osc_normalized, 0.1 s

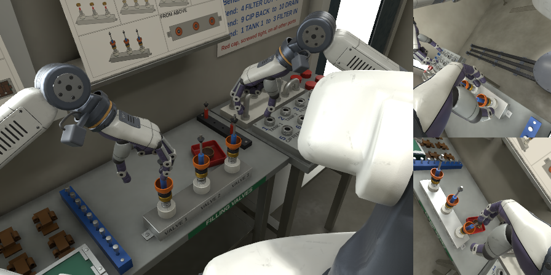R 571 -10 1051, 1 0 -100, 37 93 0, 47, tips 15 16 124, 24 78 125, 7 79 126, -10 40 66, -21 39 60. L 385 236 1037, -1 0 -100, -14 99 1, 54, tips 14 -12 125, 24 -81 125, 6 -81 125, -10 -40 66, -22 -40 59. Base. Camera -88 152 1484, 79 -6 -61, -8 -100 0

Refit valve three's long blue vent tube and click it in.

[-0.048, -0.067, 0.038, 0.000, 0.000, 0.000, 0.00, 0.000, 0.000, 0.000, 0.000, 0.000, 0.000, 0.000, 0.000, 0.000, 0.000, 0.000, 0.000, 0.000, 0.000, 0.000, 0.000, 0.000, 0.000, 0.000, 0.000, 0.000, -0.12, 0.000, 0.000, 0.000, 0.000, 0.000, 0.000, 0.000, 0.000, 0.000, 0.000, 0.000, 0.000, 0.000, 0.000, 0.000, 0.000, 0.000, 0.000]
